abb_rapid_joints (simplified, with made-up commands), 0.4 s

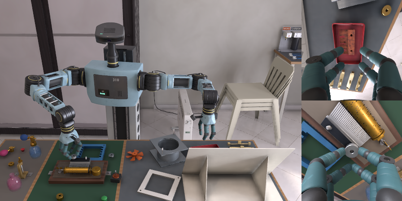R joints 100 28 -105 89 -81 80 -86, 500 -93 883, 0 0 -100, 82 -57 0, 21, tips 18 -18 130, 19 19 131, -19 6 127, -19 -6 127. L joints 102 116 -92 111 88 -100 16, 275 551 920, 0 0 -100, -94 -35 0, 31, tips 19 23 131, 19 -24 131, -19 -23 131, -19 23 131. Torso joints 623. Base. Camera 1536 478 1733, -88 -15 -45, -17 99 0
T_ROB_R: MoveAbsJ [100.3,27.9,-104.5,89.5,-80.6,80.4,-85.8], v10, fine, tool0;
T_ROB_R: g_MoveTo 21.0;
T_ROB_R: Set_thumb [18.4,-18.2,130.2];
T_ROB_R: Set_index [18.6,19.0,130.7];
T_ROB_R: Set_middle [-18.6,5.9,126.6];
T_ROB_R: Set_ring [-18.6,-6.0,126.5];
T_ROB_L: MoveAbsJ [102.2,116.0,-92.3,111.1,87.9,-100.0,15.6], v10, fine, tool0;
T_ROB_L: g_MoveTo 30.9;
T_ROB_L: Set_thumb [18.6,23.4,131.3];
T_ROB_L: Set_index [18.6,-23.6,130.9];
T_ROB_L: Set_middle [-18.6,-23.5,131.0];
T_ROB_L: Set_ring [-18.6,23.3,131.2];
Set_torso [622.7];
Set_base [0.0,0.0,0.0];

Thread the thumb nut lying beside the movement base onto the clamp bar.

T_ROB_R: MoveAbsJ [102.7,25.3,-107.6,90.1,-78.4,78.0,-24.4], v40, fine, tool0;
T_ROB_R: g_MoveTo 6.4;
T_ROB_R: Set_thumb [18.4,-6.3,126.2];
T_ROB_R: Set_index [18.6,1.2,124.3];
T_ROB_R: Set_middle [-18.6,2.0,125.0];
T_ROB_R: Set_ring [-18.6,-2.1,124.8];
T_ROB_L: MoveAbsJ [102.2,116.1,-92.5,111.1,87.9,-99.9,15.6], v10, fine, tool0;
T_ROB_L: g_MoveTo 31.0;
T_ROB_L: Set_thumb [18.6,23.1,131.3];
T_ROB_L: Set_index [18.6,-23.4,131.3];
T_ROB_L: Set_middle [-18.6,-23.4,130.9];
T_ROB_L: Set_ring [-18.6,22.8,131.1];
Set_torso [623.5];
Set_base [0.1,0.0,0.0];
